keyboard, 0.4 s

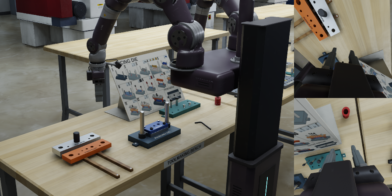R 219 603 2072, -16 98 13, 75 4 66, 52. L -206 550 1593, 0 100 1, -16 -1 99, 42. Base. Camera 736, 0 33 94, 100 0 0

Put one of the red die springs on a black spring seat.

R> d8 f28 w72 i5 q21 j5
